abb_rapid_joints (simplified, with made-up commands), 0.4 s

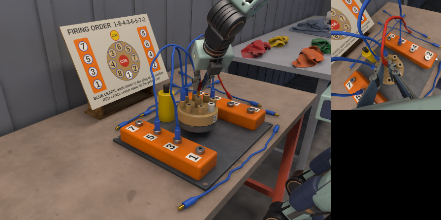R joints -74 33 -19 102 -33 57 118, 414 314 993, 47 -40 -79, -64 -77 1, 16. Torso joints 364. Base. Camera -32 1007 1311, 58 -68 -45, -76 -65 0
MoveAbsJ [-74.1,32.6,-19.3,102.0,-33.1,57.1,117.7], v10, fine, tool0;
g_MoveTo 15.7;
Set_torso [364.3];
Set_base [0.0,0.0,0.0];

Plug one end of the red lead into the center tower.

MoveAbsJ [-74.5,33.0,-19.6,103.7,-34.2,54.6,119.2], v30, fine, tool0;
g_MoveTo 0.0;
Set_base [-0.1,0.2,0.0];
